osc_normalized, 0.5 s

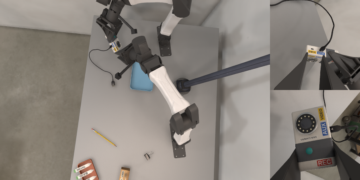R 366 -287 989, 48 39 -79, 43 68 60, 60. L 346 -173 1026, 50 -54 -68, 35 -59 73, 26. Camera 306 118 1845, -3 -13 -99, -99 11 2

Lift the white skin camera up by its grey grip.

[0.004, 0.023, 0.083, -0.168, -0.357, 0.189, -0.32, -0.004, -0.080, -0.001, 0.025, -0.052, -0.084, 0.30]
